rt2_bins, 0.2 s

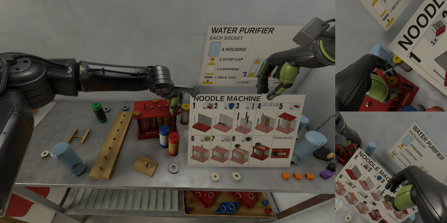R 424 -258 1177, 0 0 -100, 98 17 0, 12, tips 15 33 124, 24 60 126, 7 61 125, -10 40 66, -22 39 59. L 559 -22 989, 0 0 -100, -93 36 0, 28, tips 15 -25 124, 24 -68 125, 6 -68 125, -10 -41 63, -22 -39 59. Base. Head 1 43. Camera 106 0 1403, 73 2 -69, 2 -100 0

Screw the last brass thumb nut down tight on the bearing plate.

0 128 128 128 128 128 128 221 128 128 128 128 128 128 128 128 128 128 128 128 128 128 128 128 129 128 127 129 205 181 128 128 128 128 128 128 128 128 128 128 128 129 128 128 128 128 128 128 128 128
